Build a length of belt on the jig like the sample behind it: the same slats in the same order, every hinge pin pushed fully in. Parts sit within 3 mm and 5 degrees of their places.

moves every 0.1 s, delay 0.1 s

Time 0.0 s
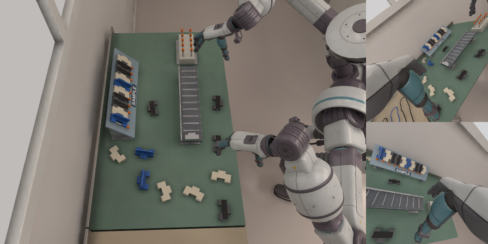C558 R537753499500600500408499538119t521486652i530630654m506630655e616722588 L554743369500600500592500461119t521514652i530370654m506370654e636764297

hold
R500499500 L500499500
R500495500e496506499 L500495500e495500501
R501489500e494509498 L500490500e492498502
R500485500e494505497 L500485500e492494502
R500482500e496499497 L501482500500500500500e493489502
R500476499e497494496 L501477500e493484502
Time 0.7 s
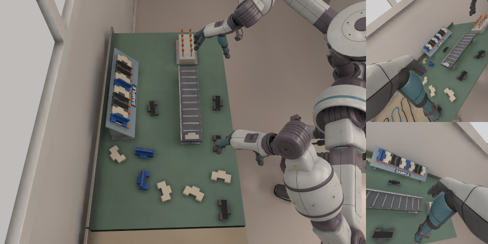C558 R537750499499600500408499538119t521486652i530630654m506630655e614725588 L554740368500600500592500461119t521514652i530370654m506370654e633763298

R501474500e496493495 L501474500e491482502
R500471500e497490494 L500471500e491479502
R500475500e498488495 L500474500e493480502
R500476500e499487496 L500477500500500500500e496480501
R500479500501500501500e500487497 L500478500e497482501
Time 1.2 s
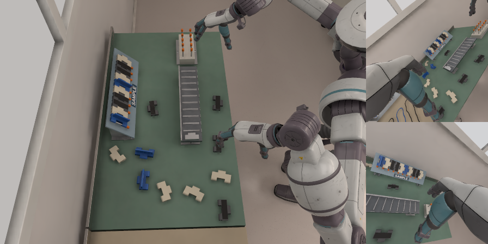C558 R537736499499600500408499538119t521486652i530630654m506630655e612720585 L554725368500600500592500461119t521514652i530370654m506370654e629754299

R500478500e500486497 L500478500e497481501
R500478499e500485497 L500477500e498480501
R500476500e500483496 L500477500e499479500
R500474500e500482496 L500475500e498477501
R501473500e501482496 L500474500500500501500e498477501
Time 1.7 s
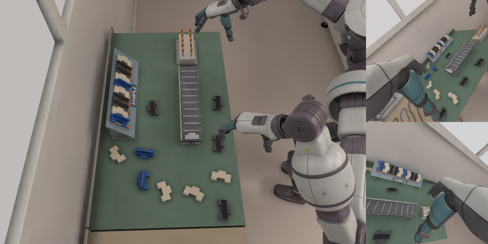C558 R537724499499600501408498538119t521486652i530630654m506630655e612712583 L554714368500600500592500461119t521514652i530370654m506370654e627743299

R501475500e501482496 L500474500e499477500
R500478500e502483497 L501477500e500479500
R500477500e503482497 L501478500e500478500
R500476499e503481496 L500477500e500478500
R501474499e504480496 L500475500e500476500
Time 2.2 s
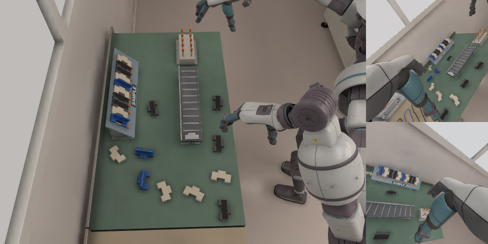C558 R537710499499600501408498538119t521486652i530630654m506630655e613703581 L554701368499600500592501461119t521514652i530370654m506370654e627731299

R501474500e504480495 L501474500e501475499
R501476500500500501500e505480496 L501477500e503476499
R500479500e506482496 L501479500e503478499
R500479500e506482495 L500478500e503478499
R500478500e506483493 L500478500e503477499
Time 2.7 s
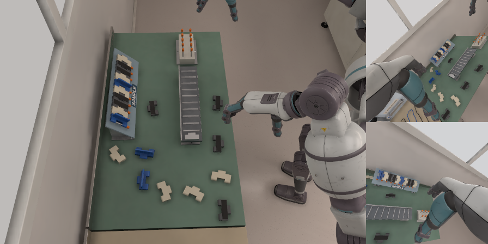C558 R537698499498600501408498538119t521486652i530630654m506630655e615692579 L555688368499600500592501461119t521514652i530370654m506370654e627719299

R500480500e507484493 L500480500e504477498
R500482500e508486492 L499481500e505477498
R499487500500500499500e510488492 L499484501e506478498
R498493501e510492492 L498489501500500500500e507482497
Re506501493 L498496501
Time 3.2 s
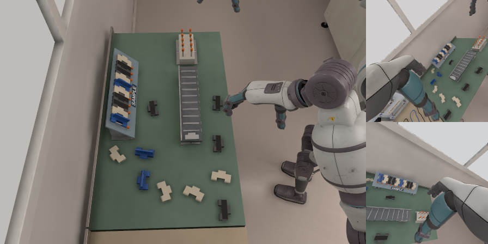C558 R537688499498600501408498538119t521486652i530630654m506630655e619684575 L554678368499600500592501461119t521514652i530370654m506370654e629706298

R498505501500500499500 L497502501500500499500e501497500
Re497509497 L498502501e497502502
hold
hold
hold
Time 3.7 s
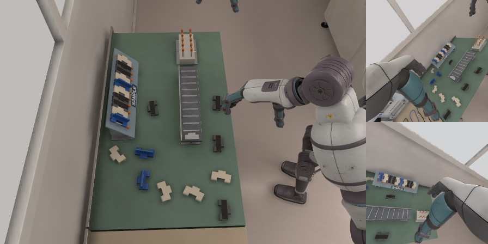C558 R536689499500600501408500538119t521486652i530630654m506630655e620687573 L553678369501600500592499461119t521514652i530370654m506370654e630704298

R505500496t500501501i500499501m500498500e502496502 L505503498t500499500i500501500m500502500
R508505492t500505501i500495501m500495500e503493504 L507511497500501500500t500495501i500505501m500505500
R514511486500501500500t500508501i500492501m500492500e505487507 L510522496t500492501i500508501m500508500
R520516480t500511501i500491500m500490500e507480508 L515532494500502500500t500492501i500510501m500510500
R526521474500502501500t500511501i500495499m500490500e508472507 L520542491500502500500t500493500i500505500m500510500
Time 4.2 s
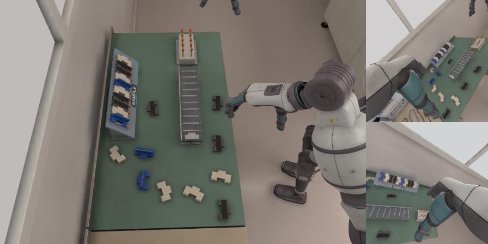C558 R539691496500600501408499539113t521490653i530621656m506626654e621684574 L556682368500600500592500461113t522509653i530376655m506375654e631710298

R531524469499502501500i500497498m500495500e508465504 L524547489500503500500t500495500i500504500m500505500
R534528467499502500500i500502499m500496500e506465499 L525550490500503500500t500495500i500503500m500504500
R533528467499502500500t500495498i500499499e502468494 L522549492500503500500t500493501i500505500
R532528468500502500500t500499499e497477489 L514547500500502500500t500498500i500500499m500501500e530542510
R532530469500502499500t500501500i500498500e491490485 L505544508500502499500t500498500i500499500m500501500e527529507
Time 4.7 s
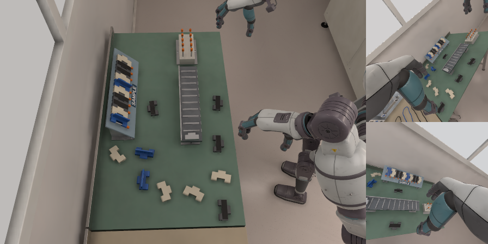C558 R555705481498600500409498542095t521501654i530617655m506616654e625668575 L567706363499600500590501456094t522499653i530384655m506384654e643741304

R531528469499502500500t500508501i500496501m500497500e491486482 L494538519500503499500t500502500i500499500e516516504
R530530470499502500500t500501500i500500501m499500500e490489481 L485535528500503500500
R529533474i500501500m500501500e488498481 L478532536500503500500
R526537478500502499500t500497499e489495481 L474531540500503500500i500501500
R521542486e491498484 L472530542500503501500m500499500
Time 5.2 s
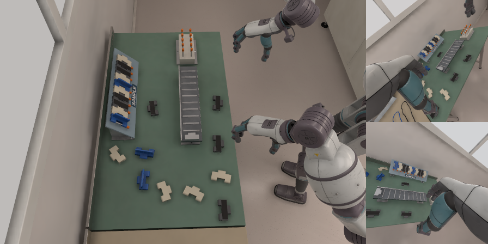C558 R571721466498600500411498545092t521502654i530614655m505615654e620663566 L563727374500600500588500452094t522499654i530384655m506385654e649748306

R517546491500502500500e490512487 L472529541501502501500
R515551496e489527493 L473530541501502501500
R513549498500502500500e490529494 L472530542501503501500
R511543499e493526495 L472529542501503502500
R509535499500501500500e495521496 L473528540501502502500
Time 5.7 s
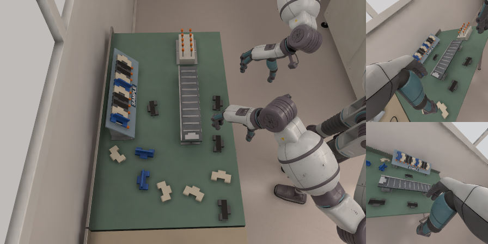C558 R580746461498600500412498548094t521501653i530615655m506615654e614670560 L549743395501600499585499448094t522500654i530385655m506384654e639739305

R507525499e497515498 L477526535501502501500
R505515499499501500500e498510498 L480521529501502501500
R501505499 L485513521
R501502500 L491509514
hold
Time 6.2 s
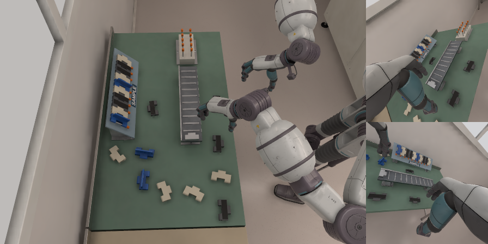C558 R583757461498600500413498549094t521501653i530615655m506615654e613677559 L538756411501600499584499445094t522499654i530385655m506384654e625732308

hold
L499499500
hold
hold
L500499500500501500500
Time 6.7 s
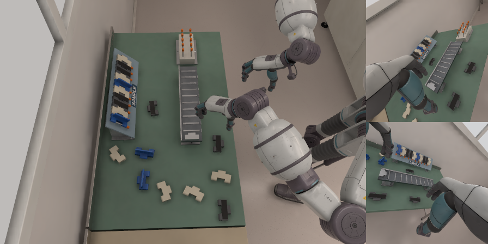C558 R584757461498600500413498549094t521501653i530615655m506615654e613677559 L537757413500600500584500445094t522499654i530385655m506384654e624733309

hold
B501501502
B506506509
B512513519
L497502498 B518520529
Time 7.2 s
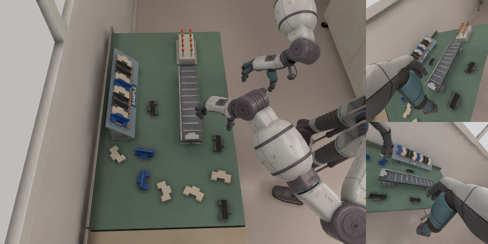C558 R583757460498600499413498549094t521501653i530615655m506615654e611677558 L537756411500600500584500445094t522499654i530385655m506384654e624733308

R495502496501500499500 B523525537
B528530544
B531535550
R500500500 B532537554
B533538556
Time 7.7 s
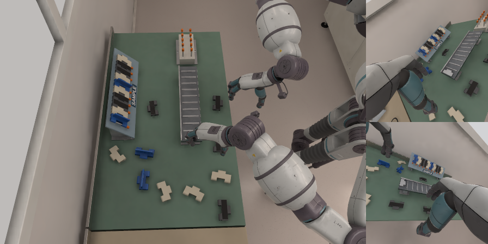C558 R566757434498600500407498536094t521501653i530615655m506615654e581677535 L527756380500600500590500457094t522499654i530385655m506384654e629733290

B533538555
B532537553
B529533548
B526529542
B521523535
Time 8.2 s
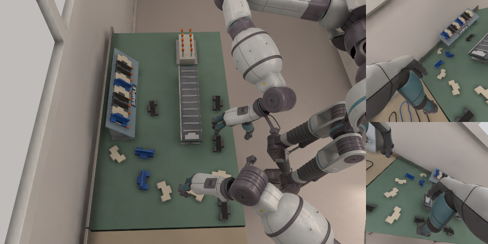C558 R550758395499600500402499517094t521501653i530615655m506615654e545677498 L522757334500600500597500476094t522499654i530385655m506384654e640733266

B516517526
B510510516
hold
hold
hold
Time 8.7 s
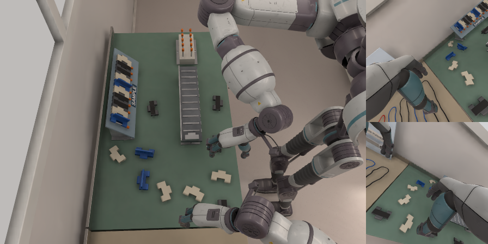C558 R546758378498600500400499509094t521501653i530615655m506615654e532677480 L523757315500600500599500484094t522499654i530385655m506384654e645733257

hold
hold
hold
hold
hold
